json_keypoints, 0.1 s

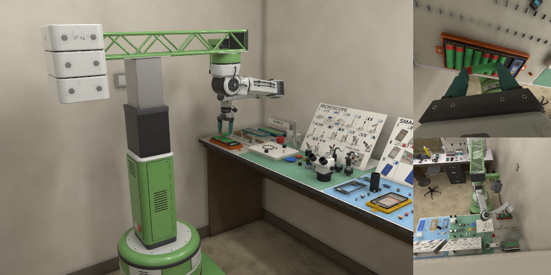R 563 367 78, -10 -5 -99, 43 -90 0, 64. Base. Camera -643 -1449 671, 49 83 -28, 86 -51 -3
{"arm": {"points": [575.7, 372.4, 197.3, 545.4, 404.9, 78.2, 581.5, 329.1, 78.0]}, "base": [0.0, 0.0, 0.000]}

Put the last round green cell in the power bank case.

{"arm": {"points": [567.9, 344.5, 197.4, 531.7, 362.5, 77.8, 593.1, 312.8, 77.8]}}
